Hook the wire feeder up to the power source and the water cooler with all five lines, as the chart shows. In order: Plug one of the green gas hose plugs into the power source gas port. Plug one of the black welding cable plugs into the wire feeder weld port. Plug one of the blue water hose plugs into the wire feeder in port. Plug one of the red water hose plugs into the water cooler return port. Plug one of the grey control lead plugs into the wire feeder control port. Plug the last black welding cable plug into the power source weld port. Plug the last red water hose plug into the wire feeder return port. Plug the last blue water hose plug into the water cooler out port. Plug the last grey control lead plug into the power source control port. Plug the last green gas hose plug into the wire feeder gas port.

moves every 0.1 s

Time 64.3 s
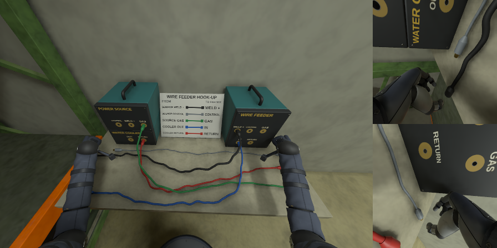C542 R639641355570571503497499600021t516522624i515572626m506543574r490540566l478539559e591625256 L369641355431572499502501400023t516479624i515426626m506456574r490460566l478461560e416626257 E500542

R502501504 L495501500499496501500
R500500501500501499500
hold
hold
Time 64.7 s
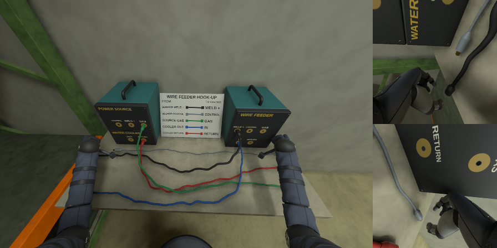C542 R640641357571570499501500600021t516522624i515572626m506543574r490540566l478539559e590625258 L367641356430571495508500400023t516479624i515426626m506456574r490460566l478461560e417625259 E500542

L500500500
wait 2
R501504499500501500500 L499504499500501501500
R501509498500502501500 L499509499500502501500
R500515497500503501500 L499514500500502500500
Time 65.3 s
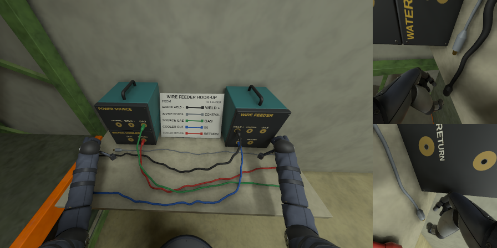C542 R640644356570571498504500600021t516522624i515572626m506543574r490540566l478539559e590625258 L367644356429571496506500400023t516479624i515426626m506456574r490460566l478461560e416626258 E500542

R499518498500503500500 L499517500500502500500
R499518499 L499518500
R500515499 L500515499
R500511499 L500510499
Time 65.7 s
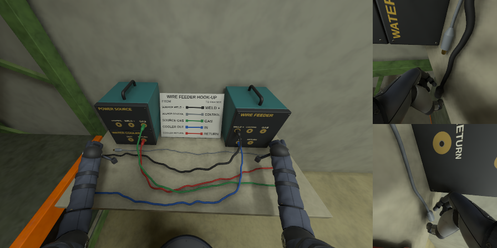C542 R640651355571571496506500600021t516522624i515572626m506543574r490540566l478539559e587626257 L367651355429571497504500400023t516479624i515426626m506456574r490460566l478461560e417626256 E500542

R500507500 L500506500
L500503500
hold
R500500500
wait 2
Rt499507501i500491500 Lt500496500i500506500
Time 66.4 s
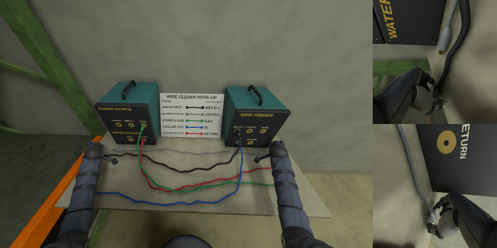C542 R640653356571571496505500600021t516522624i515572626m506543574r490540566l478539559e587626257 L367652355429571497504500400023t516479624i515426626m506456574r490460566l478461560e417627256 E500542

Rt499511501i500487500
Rt500511500i501489500 Lt500496500i500506500
Rt500506500 Lt499496500i500506499
Rt500505498i501494498 Li500506499
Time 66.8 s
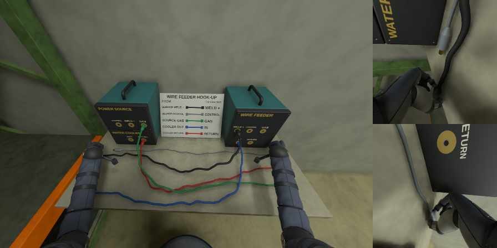C542 R640653356571571496506500600008t515530625i516562626m506543574r490540566l478539559e587626257 L367652355429571497504500400015t516475624i515433626m506456574r490460566l478461560e417627256 E500542

Rt501513496i502486495m500500498r500500498l501500498 Lt500497500i500506500
Rt502520493i503479492m501500497r500500497 Lt500496500
Rl501500497 Lt500501500i499500500
R500499500t502522492i504479491m500500497r500500497 L500500500t501489497i502511496m500500499r500500499l501500499
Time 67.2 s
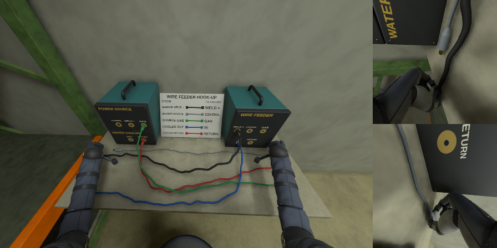C542 R640653356571571496506500600006t515531624i516560625m507543571r490540563l479539557e587626257 L367652355429571497504500400011t515473625i515437626m506456574r490460566l478461560e417627256 E500542

Rm500500497r500500497l501500498 Lt502477492i504522490m500500497r500500497l501500497
Ri504479492m500500497l500500498 Lt504468487i506529486
Rm500500497r500500497l500500498 Lt503469488i505528487m500500497r500500497l501500497
R500498498 L501498500500501500500m500500497r500500497l501500497
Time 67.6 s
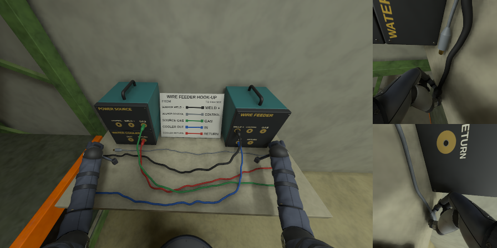C542 R640653356571571496506500600005t515532624i518560626m507544568r490540560l479539554e587626257 L367652355429571497504500400008t515471624i516439624m506456571r490460563l479461557e417627256 E500542

R499496496499498501500t503520493m500500497r500501497l500501498 L502494500499503500500m500500497
R498492493498496501500 L503489499498506499500m500500497r500500497l500500498
R497487489498493501500t504519494i501479492m500500497l500501498 L504483498497510497500m500500497r500499497l500500498
R494483487498490502500t504518494i501480492m500501498r499501498e511499484 L508479498496513497500
